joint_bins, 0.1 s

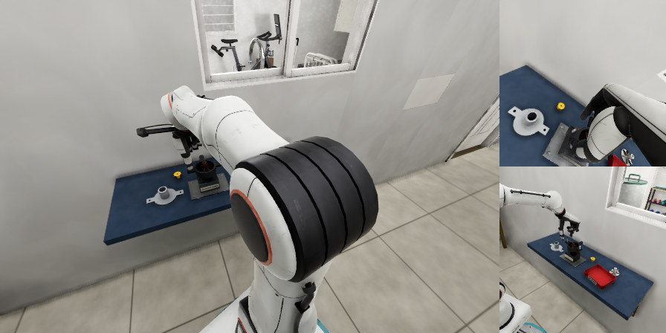R joints 8 -5 109 -20 46 1, 608 -81 163, 1 0 -100, 96 -30 1, 31, tips 21 29 177, 21 100 178, 9 62 105, -14 57 94, -30 55 84. Torso joints 336. Base. Camera 7 102 613, 60 -48 -64, -63 -78 0

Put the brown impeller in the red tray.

135 127 128 134 128 118 33 128 131 128 128 127 128 128 128 128 128 128 128 128 128 128 128 128 128 128
